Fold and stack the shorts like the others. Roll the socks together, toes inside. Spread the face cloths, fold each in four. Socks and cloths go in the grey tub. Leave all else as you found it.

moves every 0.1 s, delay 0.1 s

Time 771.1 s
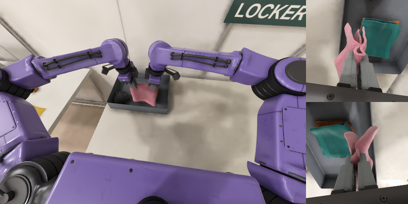C557 R505607345488598518489517402011e586548296 L481607347516597515511483598009e399556298 E507557

R506497551515500498500e492506504 L505496552515500499500
R506498549515500499500e493506504 L505497550516500498500
R506498546515501498500e492506504 L505498547515500498500
R506500544515501498500e493508504 L505500545515500498500
R506503542515500498500 L505502543515500498500
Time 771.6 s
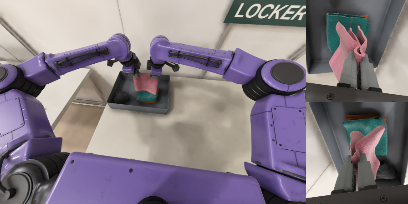C557 R508606366491592539489538408011e582551298 L484606369518592535511462592009e404558302 E507557

R506506542516500498500 L505505543516500498500
R506508542516500499500 L505508542516500498500e508514508
R505510541516500499500 L504511541516500498500e508516508
R505512539515500498500 L504512539515500498500e507516507
R504513536515500498500 L503512536515500498500e505514505
